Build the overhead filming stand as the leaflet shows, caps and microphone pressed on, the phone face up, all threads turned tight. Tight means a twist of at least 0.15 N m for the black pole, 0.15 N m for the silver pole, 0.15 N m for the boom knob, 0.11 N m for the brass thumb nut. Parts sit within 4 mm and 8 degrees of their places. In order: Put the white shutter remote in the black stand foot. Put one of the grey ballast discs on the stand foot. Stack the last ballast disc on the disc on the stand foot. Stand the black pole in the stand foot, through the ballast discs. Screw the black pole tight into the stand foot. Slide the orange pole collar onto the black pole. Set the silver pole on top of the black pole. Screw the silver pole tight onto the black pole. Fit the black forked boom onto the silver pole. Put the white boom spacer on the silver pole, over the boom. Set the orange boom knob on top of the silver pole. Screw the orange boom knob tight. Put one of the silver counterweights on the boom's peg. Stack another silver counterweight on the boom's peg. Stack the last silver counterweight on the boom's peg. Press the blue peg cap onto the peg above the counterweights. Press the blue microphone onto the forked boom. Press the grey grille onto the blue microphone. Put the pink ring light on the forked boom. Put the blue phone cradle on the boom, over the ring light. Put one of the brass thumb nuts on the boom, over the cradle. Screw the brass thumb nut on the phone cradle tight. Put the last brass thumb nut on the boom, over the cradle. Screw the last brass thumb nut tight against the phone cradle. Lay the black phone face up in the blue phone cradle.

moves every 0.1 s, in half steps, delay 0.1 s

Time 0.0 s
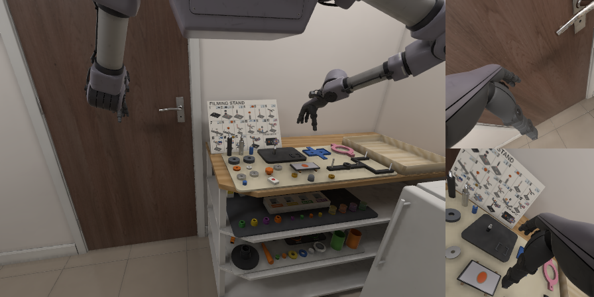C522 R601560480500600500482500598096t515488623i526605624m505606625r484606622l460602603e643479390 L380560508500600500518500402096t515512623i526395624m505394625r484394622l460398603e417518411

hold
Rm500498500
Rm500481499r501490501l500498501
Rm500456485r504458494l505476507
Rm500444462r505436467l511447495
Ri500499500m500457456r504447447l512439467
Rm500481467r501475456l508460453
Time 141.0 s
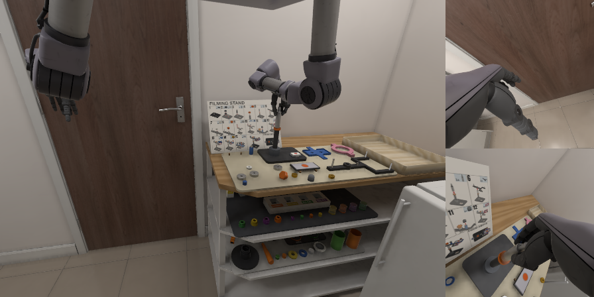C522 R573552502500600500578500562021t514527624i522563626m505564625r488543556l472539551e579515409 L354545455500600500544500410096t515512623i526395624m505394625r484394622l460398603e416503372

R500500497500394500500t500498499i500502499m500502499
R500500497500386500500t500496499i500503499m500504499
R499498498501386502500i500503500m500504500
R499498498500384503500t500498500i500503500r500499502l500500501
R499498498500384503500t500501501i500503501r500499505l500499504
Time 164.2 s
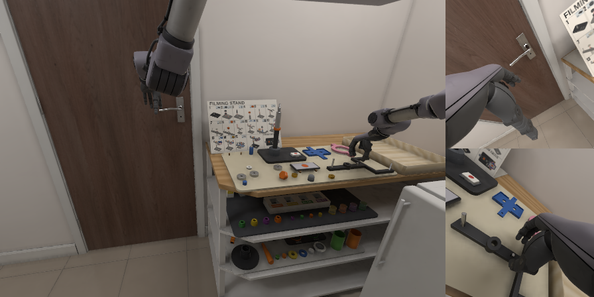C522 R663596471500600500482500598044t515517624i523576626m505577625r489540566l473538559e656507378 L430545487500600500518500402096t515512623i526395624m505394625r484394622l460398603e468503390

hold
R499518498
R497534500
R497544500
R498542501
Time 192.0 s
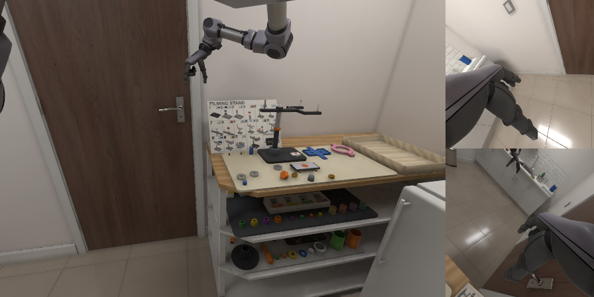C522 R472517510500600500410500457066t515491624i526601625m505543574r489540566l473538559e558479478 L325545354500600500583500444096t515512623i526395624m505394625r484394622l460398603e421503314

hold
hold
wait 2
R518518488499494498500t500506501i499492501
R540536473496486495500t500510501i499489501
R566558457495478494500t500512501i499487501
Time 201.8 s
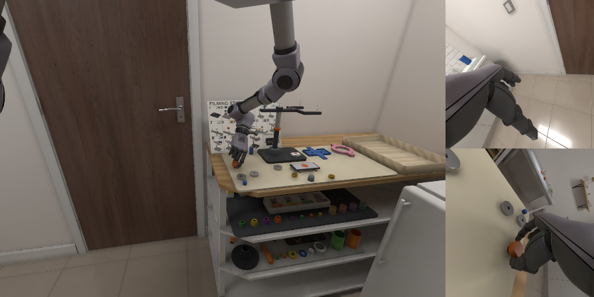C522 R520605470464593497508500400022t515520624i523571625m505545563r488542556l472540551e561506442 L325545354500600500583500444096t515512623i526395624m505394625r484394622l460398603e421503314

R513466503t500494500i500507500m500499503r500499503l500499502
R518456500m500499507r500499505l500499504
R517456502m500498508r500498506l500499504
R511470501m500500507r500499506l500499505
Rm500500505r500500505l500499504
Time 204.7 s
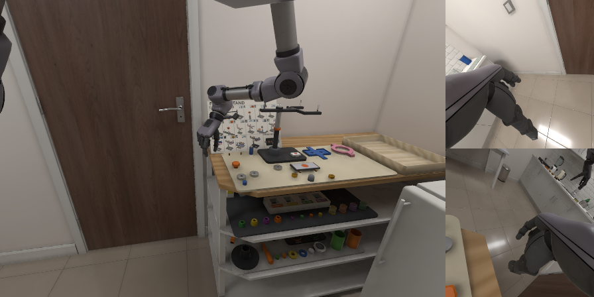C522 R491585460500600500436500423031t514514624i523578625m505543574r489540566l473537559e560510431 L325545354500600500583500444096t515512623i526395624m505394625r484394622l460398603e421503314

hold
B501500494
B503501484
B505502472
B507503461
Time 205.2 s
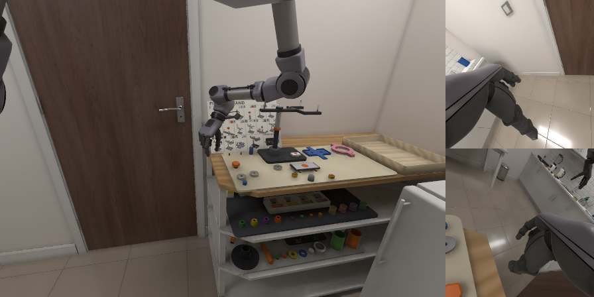C522 R494585460500600500433500425031t514514624i523578625m505543574r489540566l473537559e562510429 L324545362500600500580500441096t515512623i526395624m505394625r484394622l460398603e418503318

B509503450
B511504441
B512504433
B513505428
B514505422
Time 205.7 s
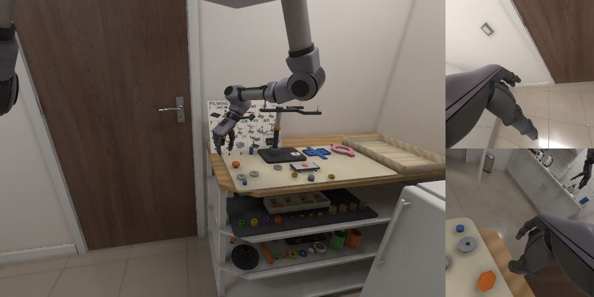C522 R509585463500600500420500440031t514514624i523578625m505543574r489540566l473537559e569510420 L323545399500600500568500426096t515512623i526395624m505394625r484394622l460398603e408503334

B515505420
B515504420
B515504420
B514505422
B513505428
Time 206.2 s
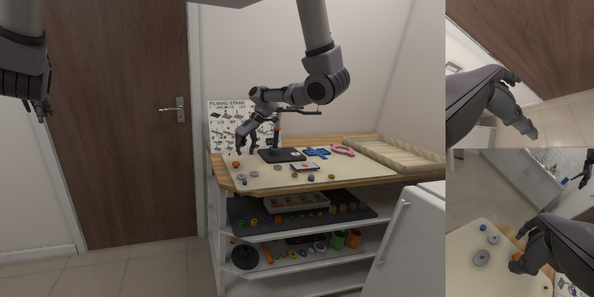C522 R533585460500600500405500468031t514514624i523578625m505543574r489540566l473537559e577510399 L337545460500600500540500409096t515512623i526395624m505394625r484394622l460398603e396503374

B512504434
B511503440
B509503450
R499500498 B507503460
B505502471
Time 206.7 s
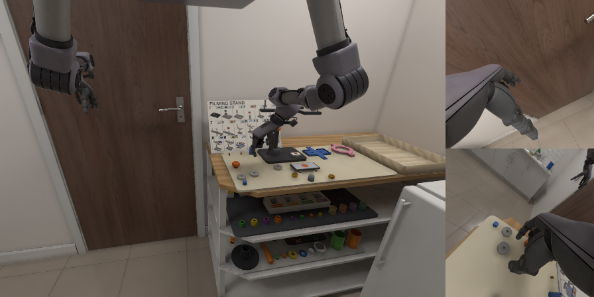C522 R548585455500600500401500488031t514514624i523578625m505543574r489540566l473537559e578510386 L356545494500600500521500402096t515512623i526395624m505394625r484394622l460398603e396503398

B503501481
hold
hold
hold
hold
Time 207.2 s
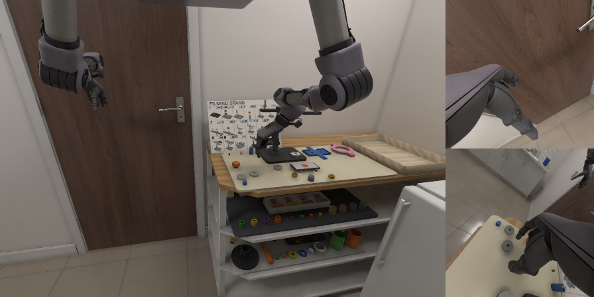C522 R550585453500600500400500492031t514514624i523578625m505543574r489540566l473537559e578510383 L359545499500600500518500402096t515512623i526395624m505394625r484394622l460398603e397503402

hold
Rt501499501i500502501m500500502
Rt500493502i501510502m500501514
Rt500484501i502519501m500512534
Rt500478499i502520499m500542547
Rt501480497i502518497m500554536
Rm500546517
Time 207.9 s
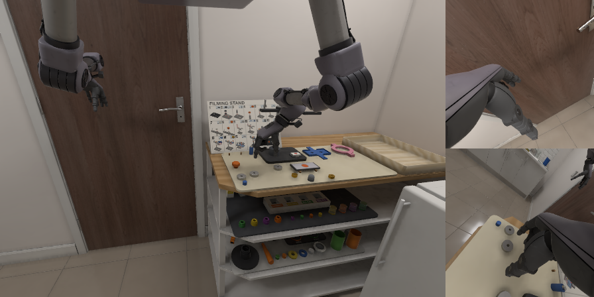C522 R550585453500600500400500492060t514500626i525596627m505554608r489540566l473537559e578510383 L359545499500600500518500402096t515512623i526395624m505394625r484394622l460398603e397503402

Rm500529503
hold
Rm500502500
R488504507500510500500t500504501i500496501m500492499
R465512518500524500500t500507501i499493501m500489499
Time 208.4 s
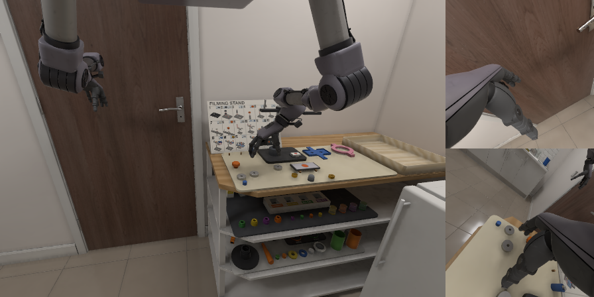C522 R550585453500600500400500492096t515488623i526606624m505604626r489540566l473537559e577510383 L359545499500600500518500402096t515512623i526395624m505394625r484394622l460398603e397503402

R440520531500542500500t500510501i499490501m500489500
R419526543500558500500t499511500i499490500m500490500
R408530549500566500500t499511500i499490500m500490500
R405532549502568499500t500511500i499490500m500489500
R414528544502562499500t500511500i499490500m500495500
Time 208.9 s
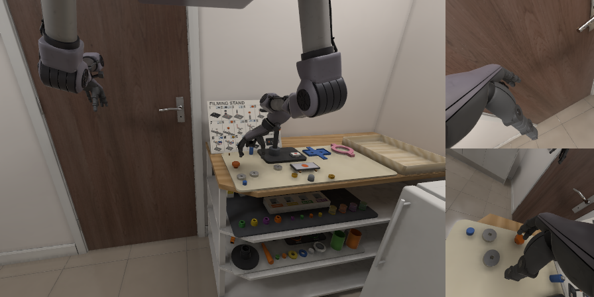C522 R534591462500600499405500531074t515501624i525592626m505588625r489540566l473537559e561515382 L359545499500600500518500402096t515512623i526395624m505394625r484394622l460398603e397503402

R432522534503548500500t500506500i500496500m500496500
R461512522503530500500t500505500i500496500m500498500
R484504508t500502500i500499500
R497500503t500506500i500497500m500496500r500500499l500500499
Rt500502500m500499500r500500501l500501500
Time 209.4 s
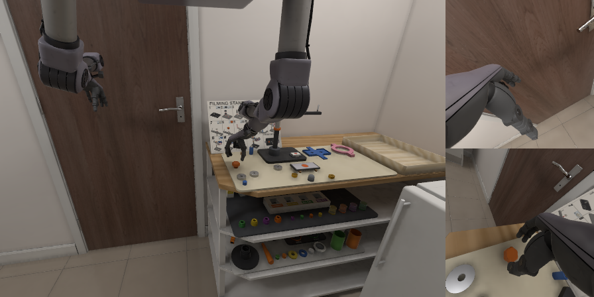C522 R520596469500600500423500563054t515512624i524583626m505581625r489540566l473537559e542517382 L359545499500600500518500402096t515512623i526395624m505394625r484394622l460398603e397503402

Rt500504500i500498500m500498500r500499500
Rt500499500m500502500r500500501l500500501
hold
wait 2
R500514500499502498500
R501530502499504498500
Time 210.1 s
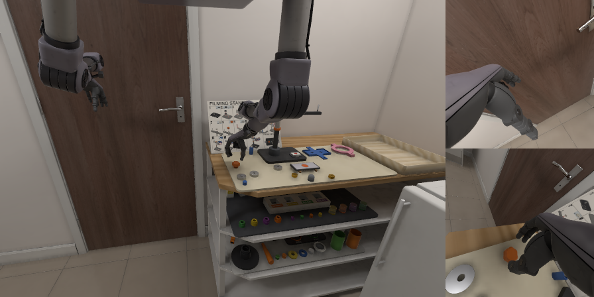C522 R520596470500600500422500563052t515514624i524581626m505581625r489540566l473538560e542517382 L359545499500600500518500402096t515512623i526395624m505394625r484394622l460398603e397503402

R501536502500504500500
R503534500500504500500
R500526500
R498518501500502500500
hold
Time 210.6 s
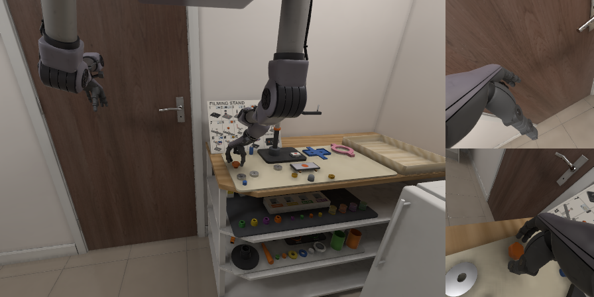C522 R520604470500600499424500565052t515514624i524581626m505581625r489540566l473538560e542517385 L359545499500600500518500402096t515512623i526395624m505394625r484394622l460398603e397503402

hold
hold
Rt500503500i500497500m500497500
Rt500505500i500495500m500495500
R500502500i500495500
Rt500504500i499495500m500495500
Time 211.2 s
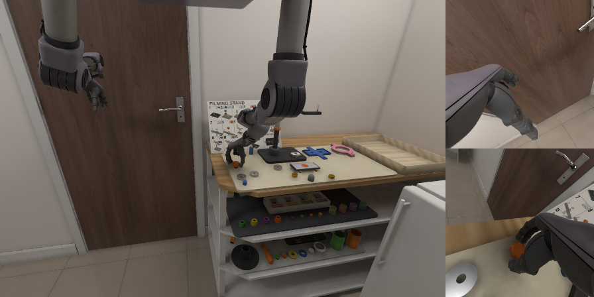C522 R520605470500600500425500566045t515517624i523577626m505577625r489540566l473538560e541517386 L359545499500600500518500402096t515512623i526395624m505394625r484394622l460398603e397503402

R500500500t500504500i499494500m500495500
Ri499494500m500495500
Rt500503500i499494500m500495500
Rt500504500i499494500m500495500
Rt500501500i499494500m500495500
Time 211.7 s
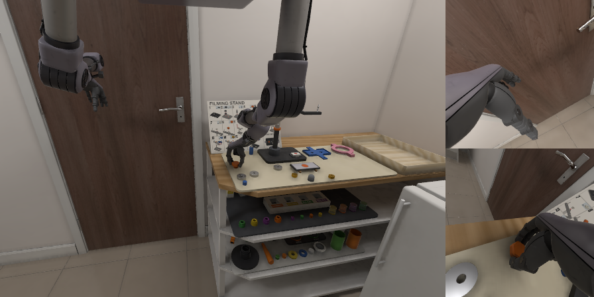C522 R520605470500600500425500566033t515521624i522569626m505570625r489540566l473538560e541517386 L359545499500600500518500402096t515512623i526395624m505394625r484394622l460398603e397503402

Rt500503499i500498499m500499499
Rt501509499i500497499m500498499r500500498l500500498
Rt501516497i500495498m500496498r500500497
Ri499493498m500495498l500500497
Rt501515497i499491498m500493498r500500497
R500486500r500500497l500500498
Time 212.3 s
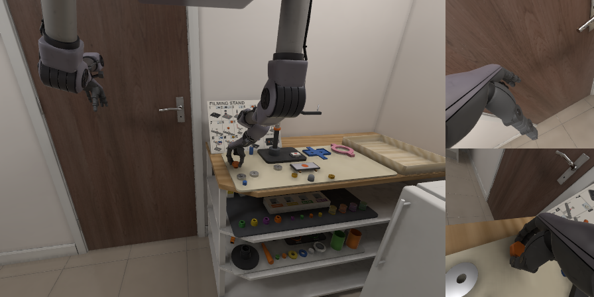C522 R520605470500600500425500566031t515523624i522568625m505569625r489540564l473538557e541517386 L359545499500600500518500402096t515512623i526395624m505394625r484394622l460398603e397503402

R500462500l500500498
R504430502r500500497l500500498
R511402504
R519388505r500501497l500501498
R528382509
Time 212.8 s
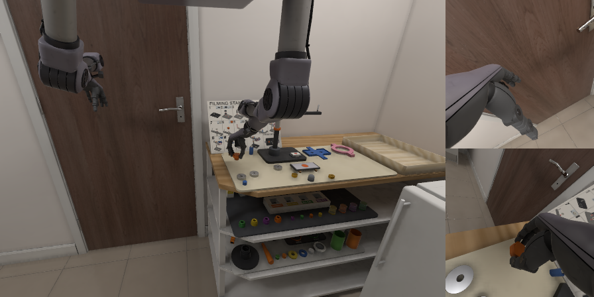C522 R521588470500600500425500566030t515522624i522567626m505569625r489540559l473538555e543516379 L359545499500600500518500402096t515512623i526395624m505394625r484394622l460398603e397503402

R540382511500502500500
R551384515500504500500r500501498l500501498
R561390518498506501500
R569398521498506501500
R576404523500506500500
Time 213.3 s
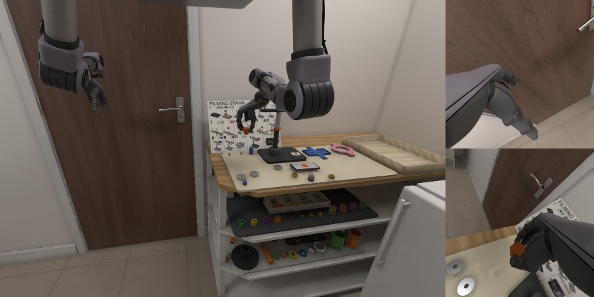C522 R534558474500600500427500568030t515522624i522567626m505569625r488542556l472539552e564514380 L359545499500600500518500402096t515512623i526395624m505394625r484394622l460398603e397503402

R580406522500506500500r500501499l500501499
R580412522500506500500
R573422520500506500500
R567428523500506500500
R570432538498506501500
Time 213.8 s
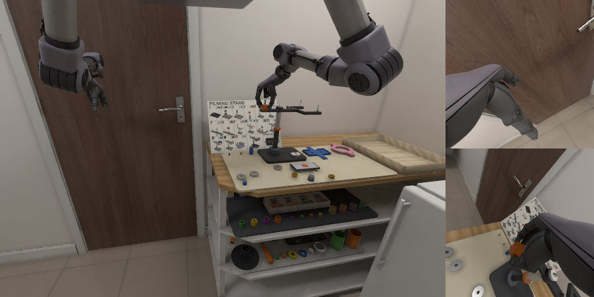C522 R552537479501600500431500572030t515522624i522567626m505569625r488543555l472540551e598497387 L360545499500600500518500402096t515512623i526395624m505394625r484394622l460398603e397503402

R575440560500506500500
R571460584500506500500
R557484593501506502500
R535512575501504502500
R518530542
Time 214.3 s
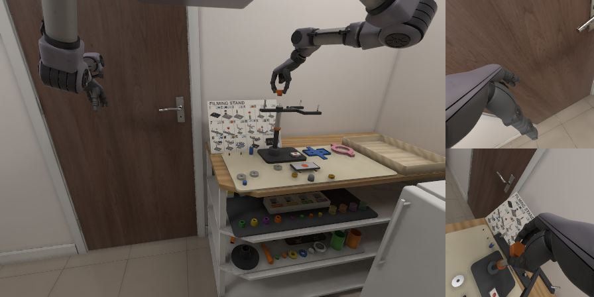C522 R571525498499600500435500576030t515522624i522567626m505569625r488543555l472540551e614479404 L359545499500600500518500402096t515512623i526395624m505394625r484394622l460398603e397503402

R507526515
hold
R501502502
hold
hold
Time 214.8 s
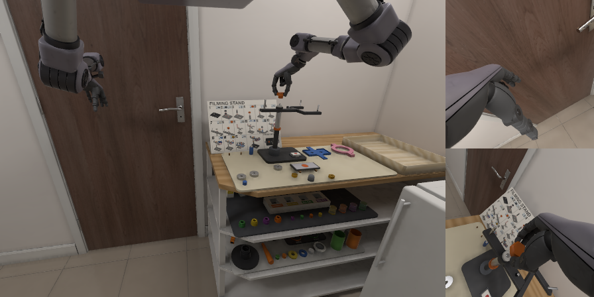C522 R573529501500600500435500576030t515522624i522567626m505569625r488543555l472540551e610484405 L359545499500600500518500402096t515512623i526395624m505394625r484394622l460398603e397503402

hold
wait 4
Rt503515497
hold
hold
R500518500
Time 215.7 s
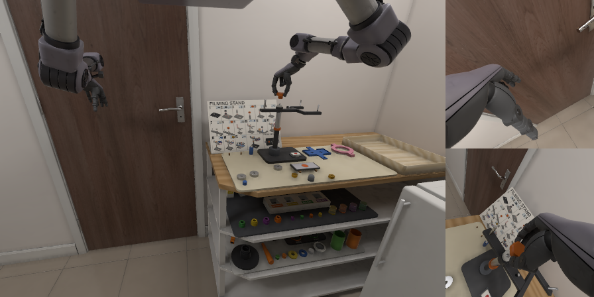C522 R572529501500600500435500576030t516522624i522567626m505568625r488543555l472540551e610484405 L359545499500600500518500402096t515512623i526395624m505394625r484394622l460398603e397503402

R502534499
R499534498
R500524500
R500512500t500515497
hold
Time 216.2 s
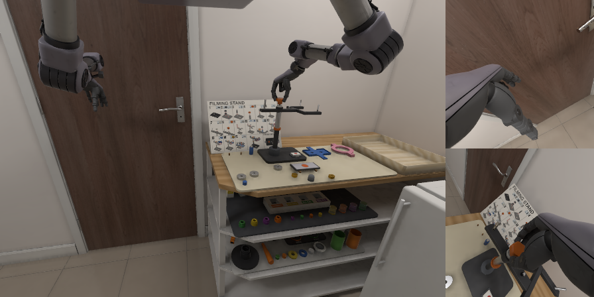C522 R572536501500600500435500576030t516522624i522567626m505568625r488543555l472540551e605489404 L359545499500600500518500402096t515512623i526395624m505394625r484394622l460398603e397503402

hold
R500502500500534500500
R500502500500570500500
R500502500500590500500
R501502502500598500500
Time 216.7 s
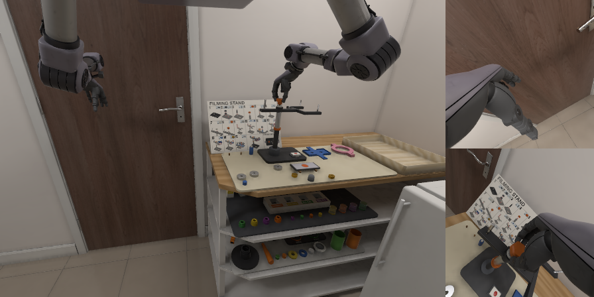C522 R572536501500600500463500593030t514523624i522567626m505569625r488543555l472540551e603493401 L359545499500600500518500402096t515512623i526395624m505394625r484394622l460398603e397503402

R501502502502600499500
R501502502500602497500
R503502500499602498500
R502502499499604498500
R502502499499602498500
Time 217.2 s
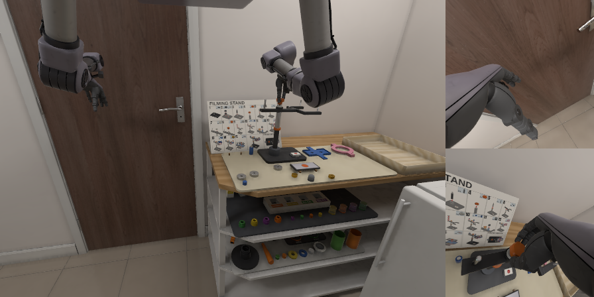C522 R573536502499600500559501581030t515523624i522567626m505569625r488543555l472540551e566513404 L359545499500600500518500402096t515512623i526395624m505394625r484394622l460398603e397503402

R502502499499600498500
R502502499497594497500
R502500499497584497500
R499500498499550498500
R499500498499518498500
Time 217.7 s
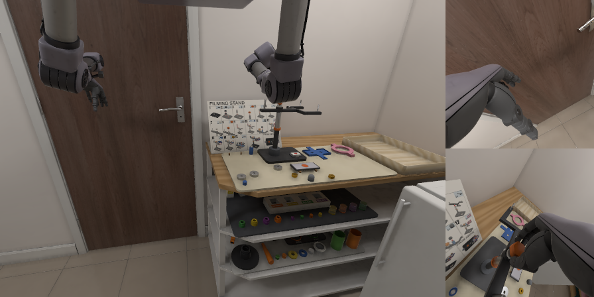C522 R573536502500600500598500520030t515523624i522567626m505569625r488543555l472540551e550513418 L359545499500600500518500402096t515512623i526395624m505394625r484394622l460398603e397503402

Rt503515497
hold
Rt502511498i500493499m500495499
Rt500504499i500498499m500498499
R500502500500492500500t499500500i500500499m500501500
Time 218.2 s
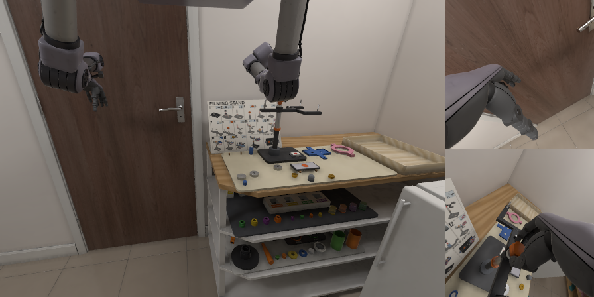C522 R573536502500600500599500517031t516523624i522568626m505569625r488543555l472540551e549512420 L359545499500600500518500402096t515512623i526395624m505394625r484394622l460398603e397503402

R500502500500460500500t499499500i500501500
R499500498500426500500t499499500m500501500
R499500498501404502500t499499500i500501500m500501500
R500500500501392502500t499497500i500502500m500503500
R500498500501388502500t500496500i501506499m500504500r500499503l500499502
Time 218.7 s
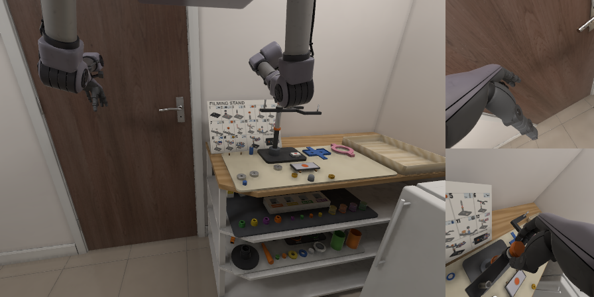C522 R573536502500600500575500567035t515521625i523570626m505571625r488543555l472540551e556514410 L359545499500600500518500402096t515512623i526395624m505394625r484394622l460398603e397503402

R500496500501386502500i501505500r500497506l500499504
R499496498501386502500t500499500r500497507l500499504
R499498498501386502500t500501500r500498506l500499505
R497498500500386503500i500499500r500500505l500499504
R499498498500390503500l500499504
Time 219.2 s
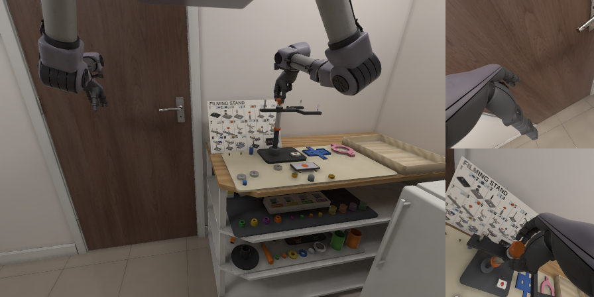C522 R573536501501600499481501598042t515518625i523576626m505575625r489540563l473539556e592502399 L359545499500600500518500402096t515512623i526395624m505394625r484394622l460398603e397503402

R500498500500390503500
R502498499500388503500r500500501
R500496500501388504500
R500496500500388503500
R500496500500394503500
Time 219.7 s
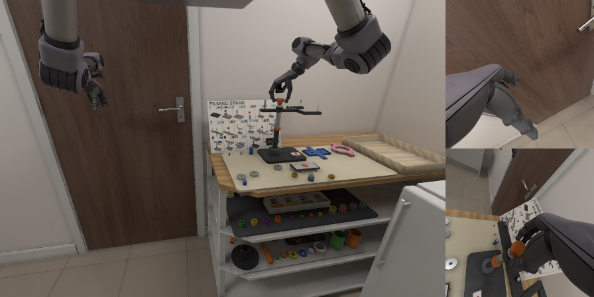C522 R573536501501600500407501537041t515519625i523575626m505575625r489540566l473538559e604489412 L359545499500600500518500402096t515512623i526395624m505394625r484394622l460398603e397503402

R498496501500404503500
R500496500498442501500
hold
hold
hold
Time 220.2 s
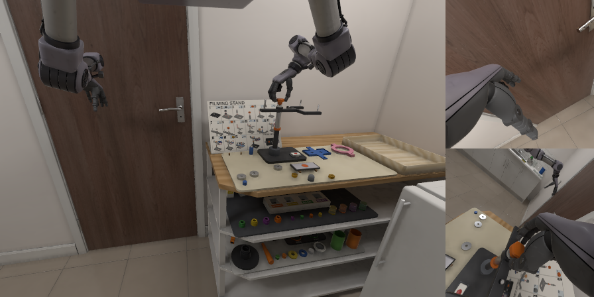C522 R573535501500600500402500483041t515519625i523575626m505575625r489540566l473538559e591492429 L359545499500600500518500402096t515512623i526395624m505394625r484394622l460398603e397503402

Rt500502500i500497500m500498500
Rt500505500i499494500m500495500
Rt500505500m500495500
Rt500502500i499494500m500495500
Rt500499500i499494500m500495500
Rt500502499i500498499m500499499
